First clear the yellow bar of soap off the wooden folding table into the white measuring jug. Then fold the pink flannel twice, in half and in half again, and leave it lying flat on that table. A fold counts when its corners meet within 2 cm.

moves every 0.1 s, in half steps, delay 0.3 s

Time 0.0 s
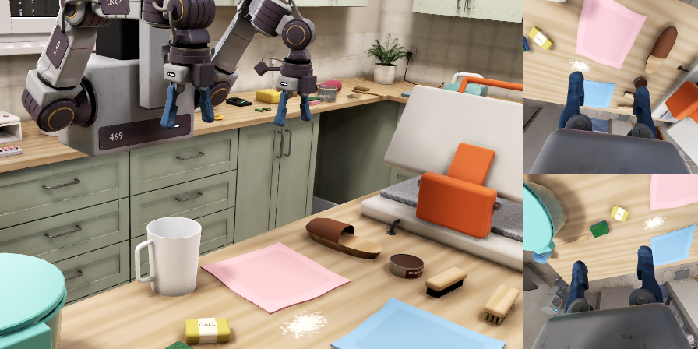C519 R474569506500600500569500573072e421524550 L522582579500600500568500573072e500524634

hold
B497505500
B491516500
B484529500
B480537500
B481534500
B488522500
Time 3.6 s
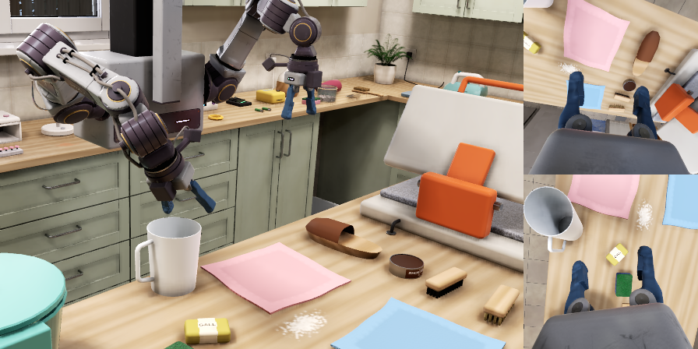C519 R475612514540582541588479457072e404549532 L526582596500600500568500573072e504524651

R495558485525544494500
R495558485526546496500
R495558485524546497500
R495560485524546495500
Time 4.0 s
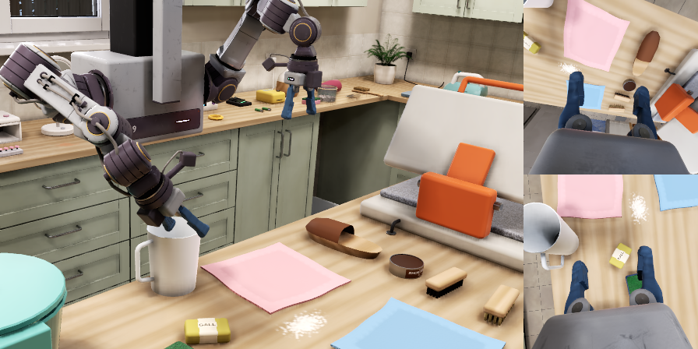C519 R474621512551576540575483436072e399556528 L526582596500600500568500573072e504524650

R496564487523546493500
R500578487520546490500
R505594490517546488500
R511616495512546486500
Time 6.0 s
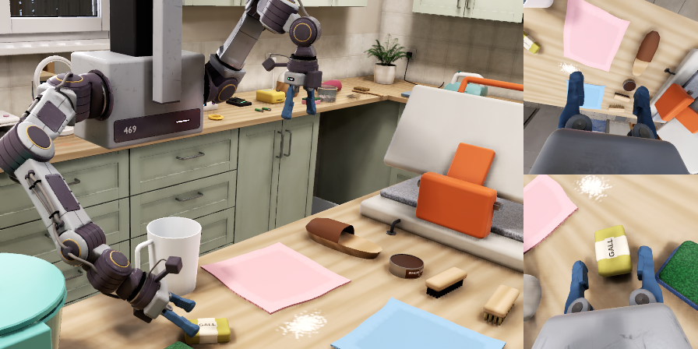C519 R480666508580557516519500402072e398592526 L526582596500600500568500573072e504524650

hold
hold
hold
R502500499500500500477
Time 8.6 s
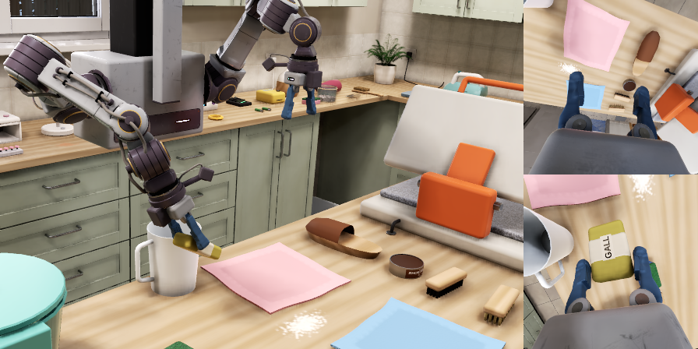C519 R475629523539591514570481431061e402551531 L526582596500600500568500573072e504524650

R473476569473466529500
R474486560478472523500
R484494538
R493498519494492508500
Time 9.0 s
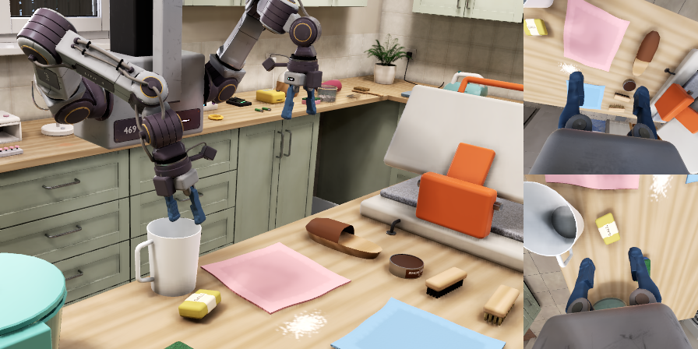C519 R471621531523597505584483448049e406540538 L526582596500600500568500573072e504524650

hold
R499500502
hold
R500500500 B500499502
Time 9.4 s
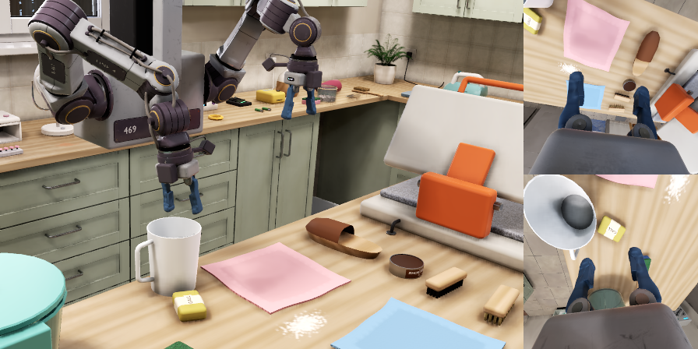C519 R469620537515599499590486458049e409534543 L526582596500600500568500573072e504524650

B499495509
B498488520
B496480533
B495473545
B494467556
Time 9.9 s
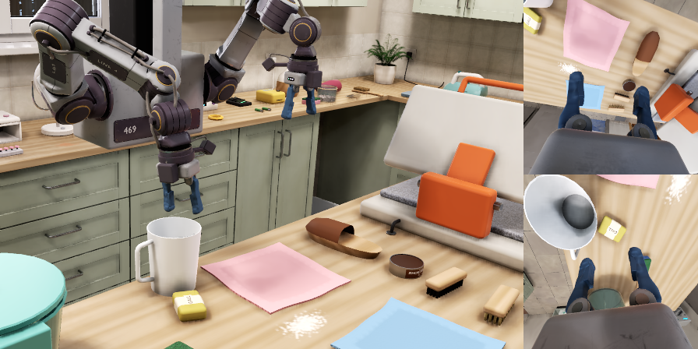C519 R469620537514599500590487459049e410534542 L526582596500600500568500574072e503524651

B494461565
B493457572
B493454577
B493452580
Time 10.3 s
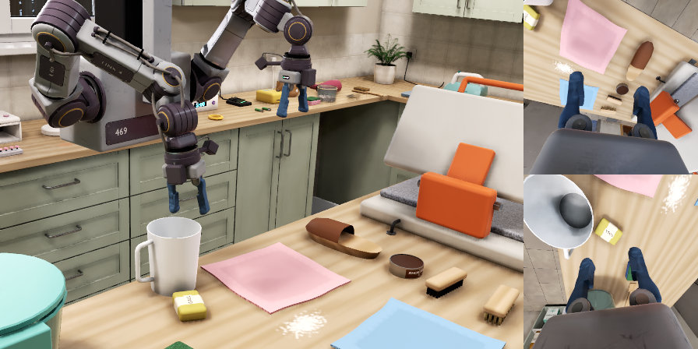C519 R473620537514599501594487470049e414534535 L522582602500600500559500581072e493524653

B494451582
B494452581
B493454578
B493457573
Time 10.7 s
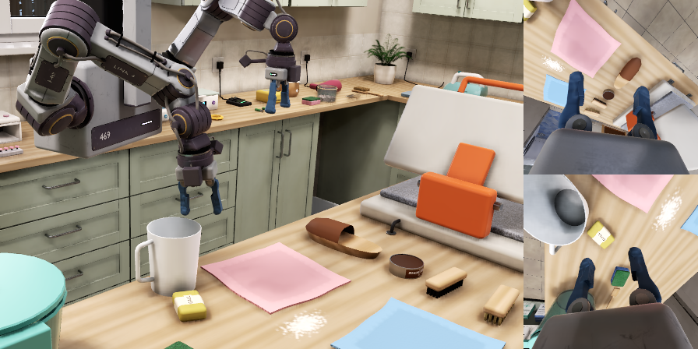C519 R480620536513599505599487494049e424534518 L512582612500600500537500593072e468524654

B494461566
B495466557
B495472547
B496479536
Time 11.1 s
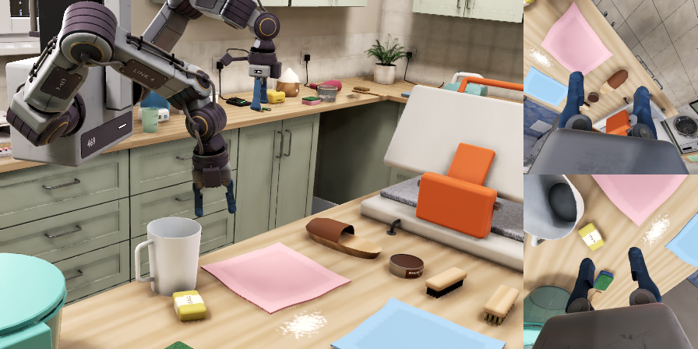C519 R486620537512599507598487513049e433534510 L502582617500600500518500598072e454524652

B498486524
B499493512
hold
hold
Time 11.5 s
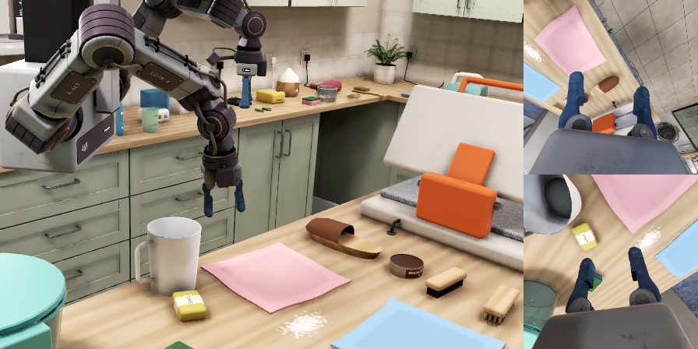C519 R490620539511599509595487527049e441534504 L495582620500600500504500600072e442524647

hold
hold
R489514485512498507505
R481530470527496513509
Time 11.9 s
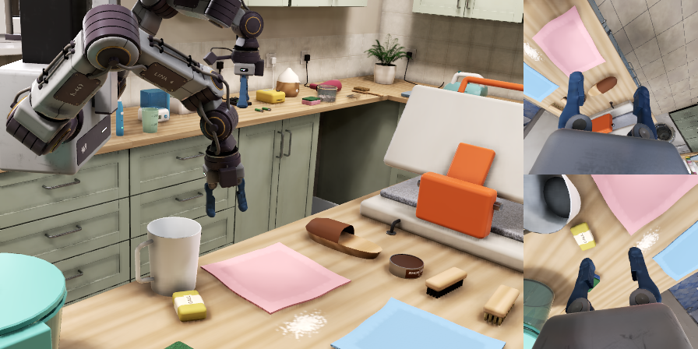C519 R490620539511599509595487529049e443534504 L494582621500600500502500600072e440524647

R470542457537496518500
R467546454541496519513
R465546454541494519500
R465546454542494521505
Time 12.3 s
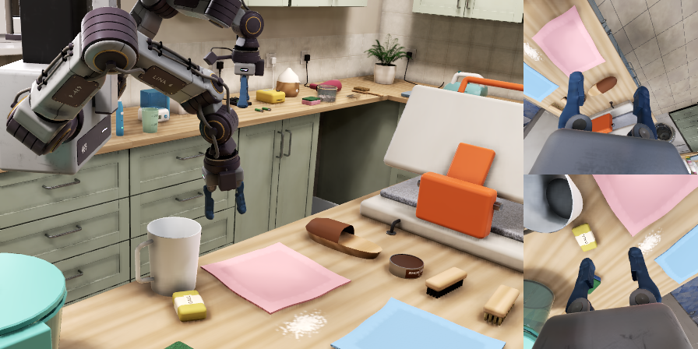C519 R489622537508599514595488529051e442536500 L494582621500600500502500600072e440524647

R467546454542494521500
R467546454542494521505
R471552459542496521500
R473560466542496521500
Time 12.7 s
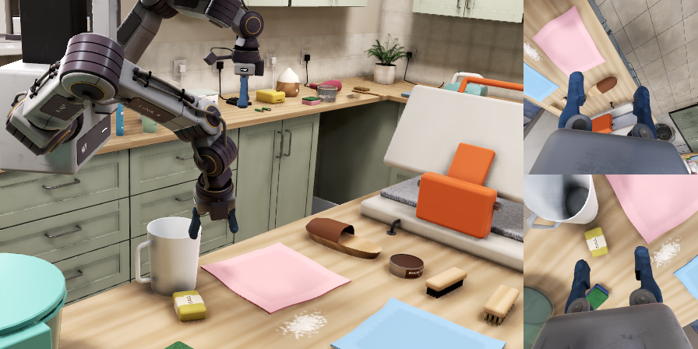C519 R483630529496592539595492530068e438547485 L494582621500600500502500600072e440524647

R480574481542496521500
R483586493542494521500
R487596504542494521500
R491598511539494519500
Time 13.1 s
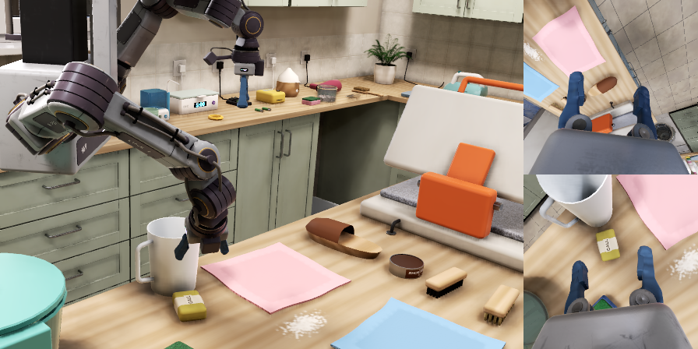C519 R479638523484579559595496531072e439558480 L494582621500600500502500600072e440524646

R493574511527498513500
hold
hold
hold
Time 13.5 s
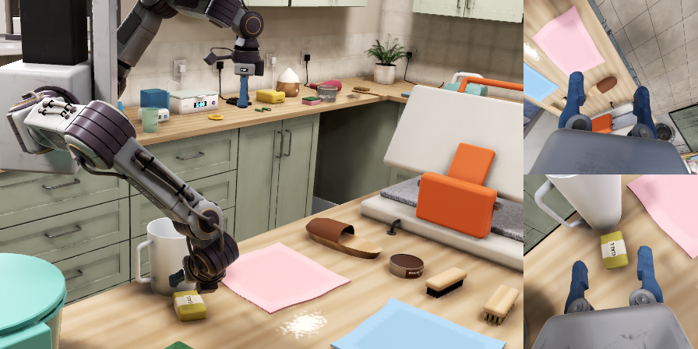C519 R477653523473561575594500534072e446574481 L494582621500600500502500600072e440524646

R502500501500500500500
hold
R500500500
hold
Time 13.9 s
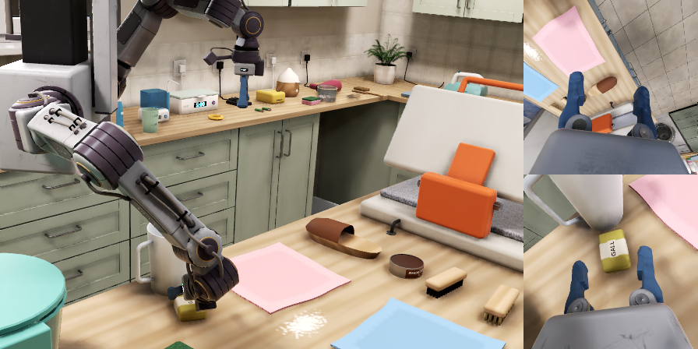C519 R476657524473558577594500534072e446577481 L494582621500600500502500600072e440524646

R499510502
R497524511
R495540516
R492548521500498500500
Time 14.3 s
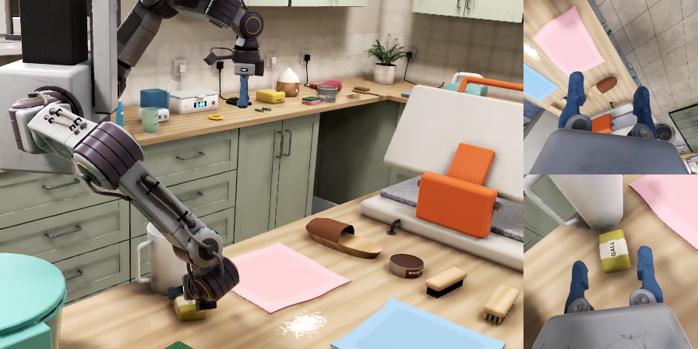C519 R476657524472558577594500534072e446577482 L494582621500600500502500600072e440524646

R492552521
R494552521
R493544517
R497528509500500500500
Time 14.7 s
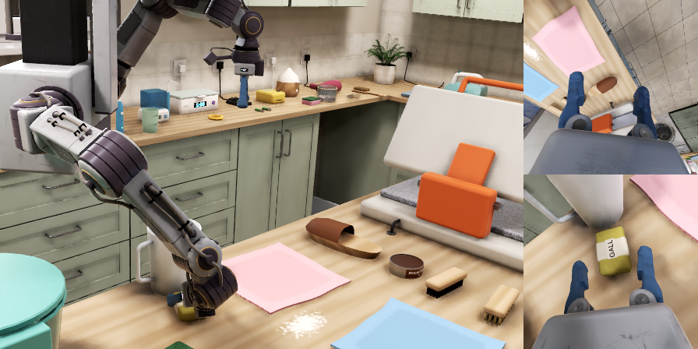C519 R475664527472558577594500535072e448582484 L494582621500600500502500600072e440524646

R499514504
hold
hold
hold
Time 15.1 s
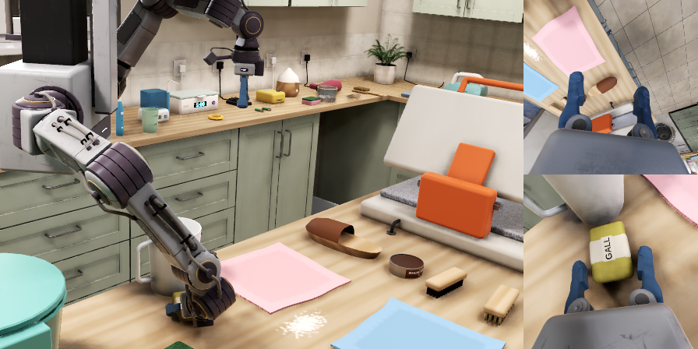C519 R475669529471557577594500535072e449586485 L494582621500600500502500600072e440524646

R499500502500500500474
hold
hold
R502500499
hold
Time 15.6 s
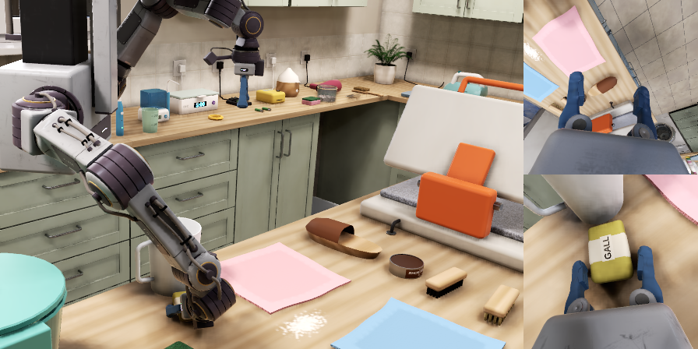C519 R475670529471557577594500535072e450586485 L494582621500600500502500600072e440524646

R500498500
hold
R499494498
R504464493493500496500
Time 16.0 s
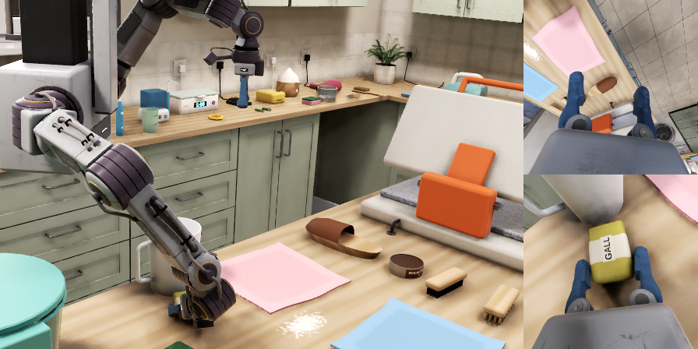C519 R475670529471557577594500535063e450586486 L494582621500600500502500600072e440524646

R506430486484500495500
R506402486474500491500
R505392488467500489500
R502390493462498486500
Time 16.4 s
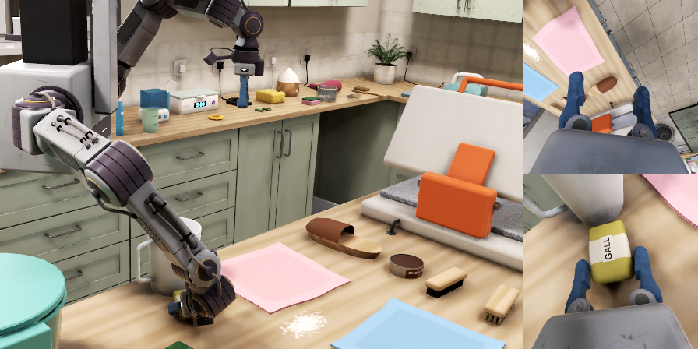C519 R475667529472559576594500535063e449585485 L494582621500600500502500600072e440524646

R501392496458498486500
R499392496455498484500
R499392496454500485500
R498394499451500484500
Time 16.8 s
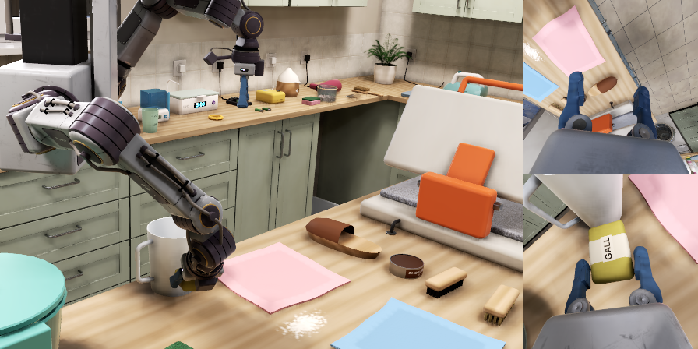C519 R476650527477574564594499534063e445567482 L494582621500600500502500600072e440524647

R497400503451500484500e466412531
R493412517451500484500
R487424531453500483500
R478442551451500484500
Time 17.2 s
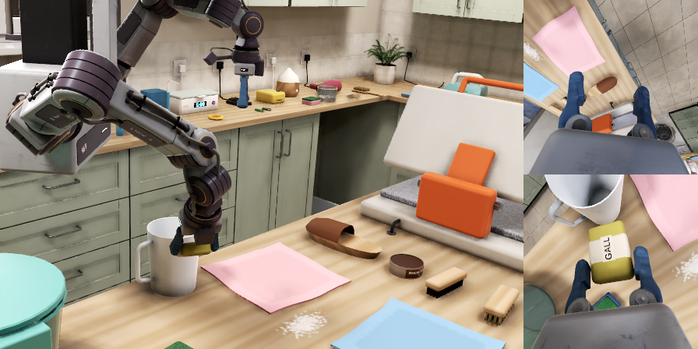C519 R476633526485589543594500534063e438550483 L494582621500600500502500600072e440524647

R469458570453500483500
R460476588453500483500
R454488602453498483500
R450498611453498483500
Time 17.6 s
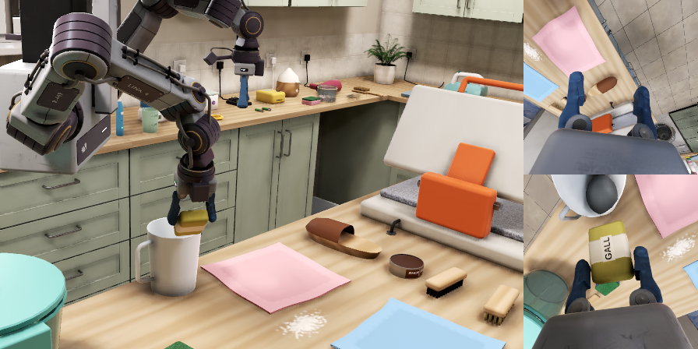C519 R473621532494598517594500534063e434537491 L494582621500600500502500600072e440524646

R450502609458500486500
R462504583470500490500
R477502547484500495500
hold
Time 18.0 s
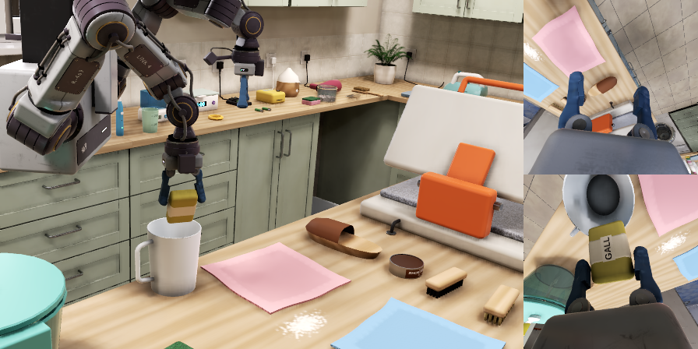C519 R465619550505599487594500535063e439525518 L494582621500600500502500600072e440524646

hold
hold
R500500500
R500516500
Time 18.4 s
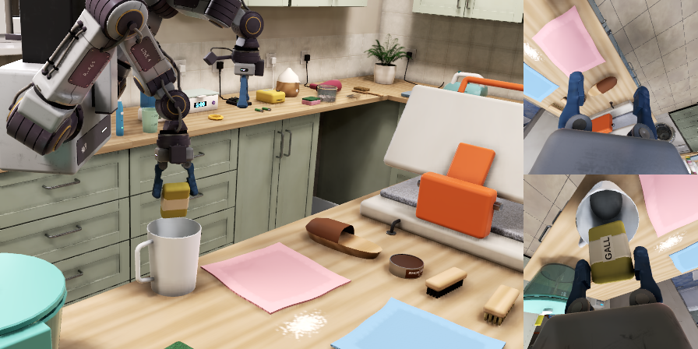C519 R462620556507598480594500535063e440524528 L494582621500600500502500600072e440524646

R500542500
R500568500
R499580502
R499582502
R499580502
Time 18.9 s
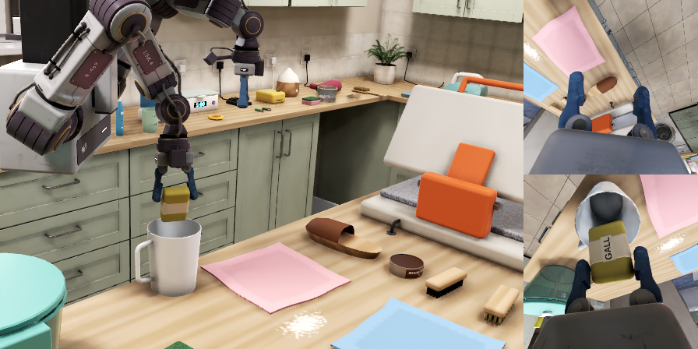C519 R462623556507598480594500535063e441525528 L494582621500600500502500600072e440524647

R498576501
R500572500
R500570500
R500570500
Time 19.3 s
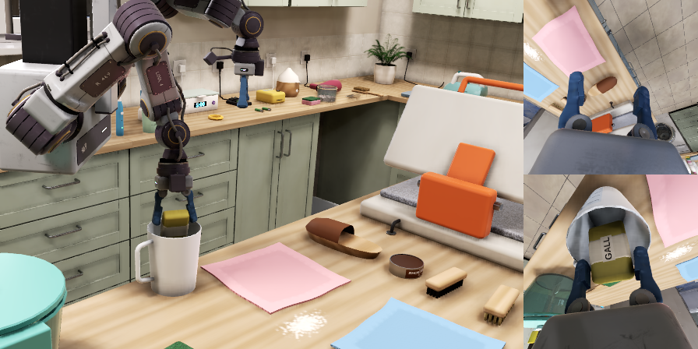C519 R462637556507598480594501535063e449533534 L494582621500600500502500600072e440524646

R498560501
R498542499
R500522500502500499510
R500508500500500500507
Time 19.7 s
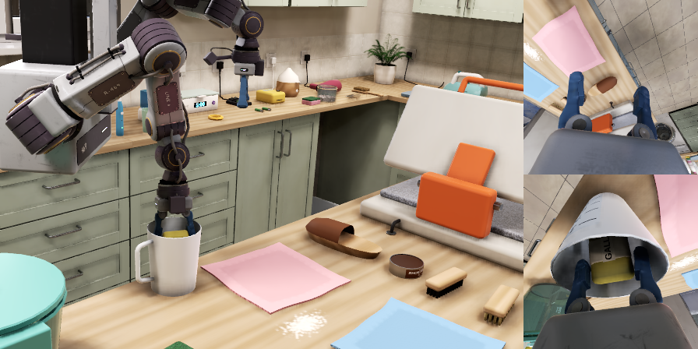C519 R462650556507598480594500535063e457543540 L494582621500600500502500600072e440524646

R500502500
R500500500500500500500
hold
hold
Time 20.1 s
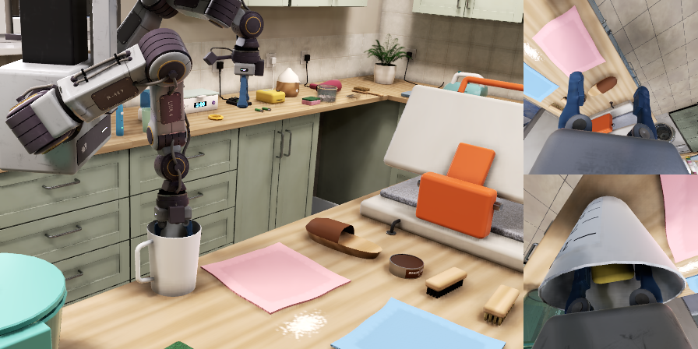C519 R462652556507598480594500535067e458546540 L494582621500600500502500600072e440524647

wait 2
R500462500 L495512491500516500500
R500426500 L488526481500530500500
R502398499500496500500 L483536472500542500500
R502398499500492500500 L482540470500546500500
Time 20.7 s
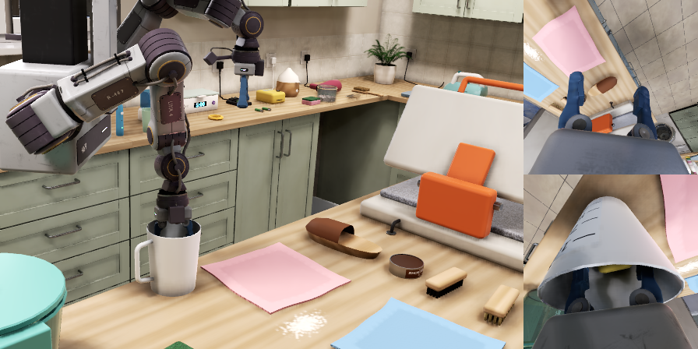C519 R462652556507598480594500535069e458546540 L494582621500600500502500600072e440524647

R504418501501484502500e455446462 L481540470500548500500
R509440501501474502500 L481542470500550500500
R511462503501462504500 L480542468498550501500
R513476502501454504500 L480542468498550501500
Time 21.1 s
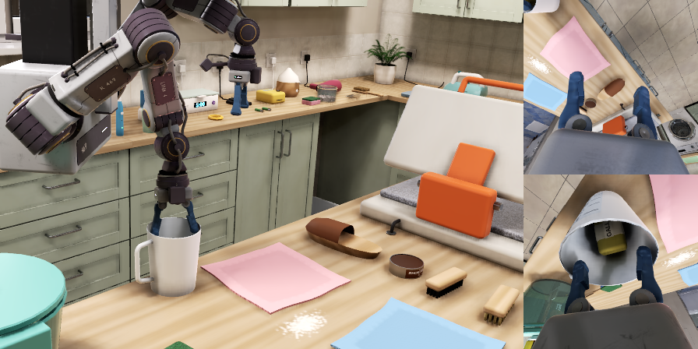C519 R462638556508598481593500537070e450533534 L491588617500600501524499597072e441524648

R515486502501450504500 L480542468498548501500
R515490502501450504500 L480542468500548500500
R516490504501450504500 L480544468500548500500
R516490504501450504500 L479544467500548500500
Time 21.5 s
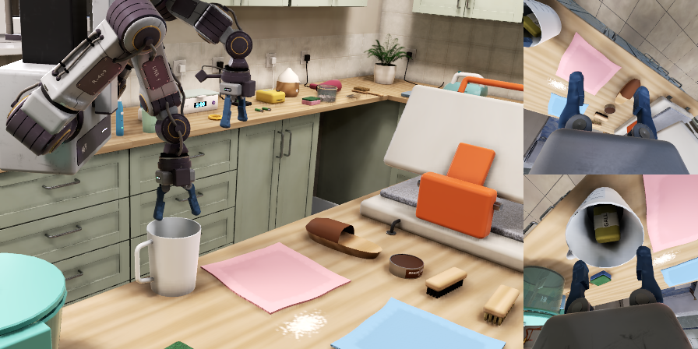C519 R464631557510598484583501555070e446530531 L488595612500600500550500587072e443525648

R516488504501450504500 L479546467498548501500
R516488504501450502500 L479548465498548501488
R516488504501450502500 L476552463500548500500
R514490504501450504500 L475554459499548498478
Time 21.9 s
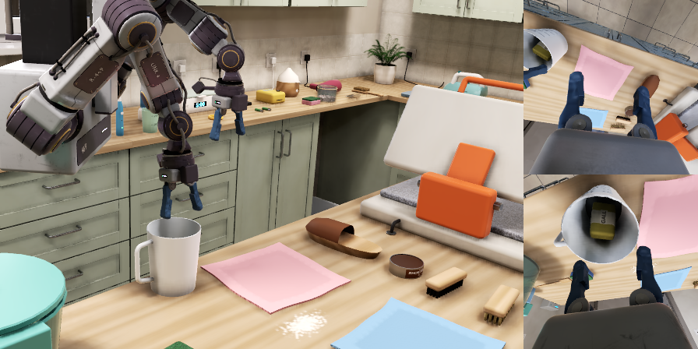C519 R467629557512598487565502576070e445529529 L485602607500600501571500570072e445527646

R514490504501450504500 L473556458499548498500
R515490502503450503500 L475554458498546501500
R514490504503450503500 L481540470498534501500
R515490502503450503500
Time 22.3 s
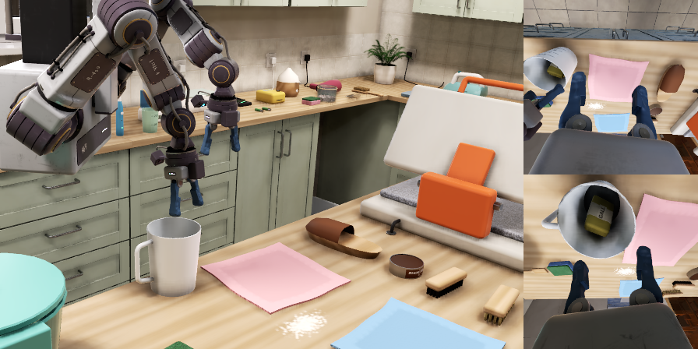C519 R469628558513599491544503590070e444528528 L482609601500600501586500552063e447528644

R514490504501450504500
R514490504501450504500
R514488504501450504500
R516490504501450504500
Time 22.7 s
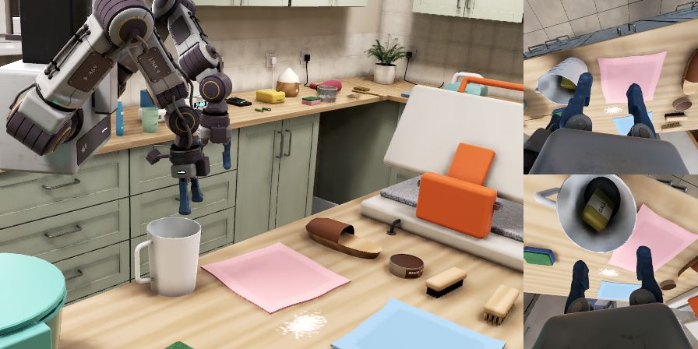C519 R471626558513599496517502599070e443527525 L478616596500600500595500533050e449530639

R515490502501450504500
R515490502501450502500
R515492500501450502500
R516494497501450502500
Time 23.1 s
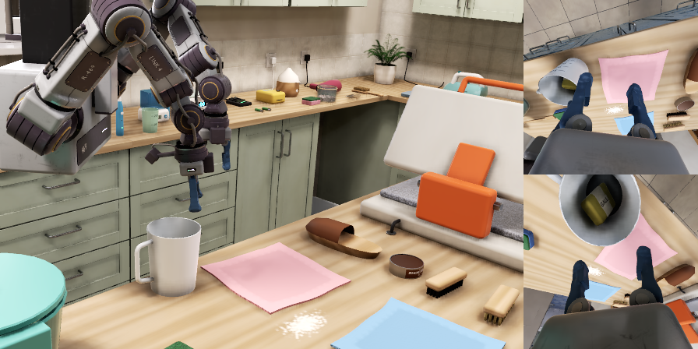C519 R473624559511599500489501599070e442527524 L478617596500600500595500532050e449530640

R516496497501450504500
R517498495499450504500e506506492
R517498495499450502500
R519498492499448502500
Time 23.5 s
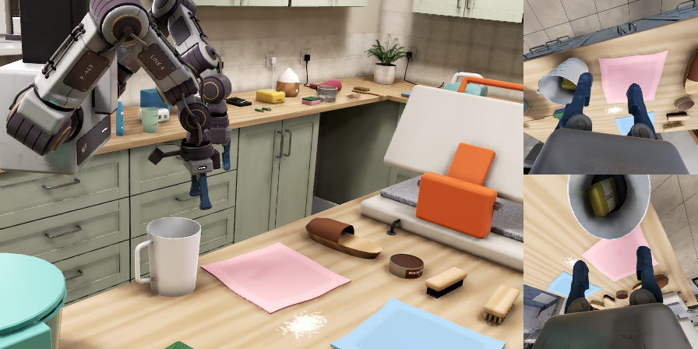C519 R476623559510599503462501592070e442526523 L478617596500600500595500532050e449530640

R518498490499448502500
R518498490497450503500
R517496488496450501500
R515496489496450501500
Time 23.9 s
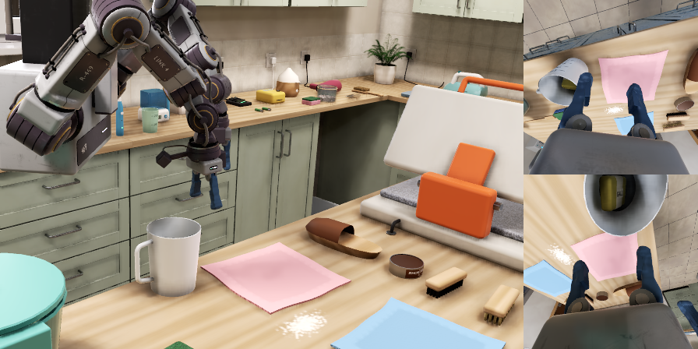C519 R479623558506600505434500576070e443527522 L478617596500600500595500532050e449530640

R517494488496450501500
R517492488496450501497
R519490492498450501500
R519490492498450501493
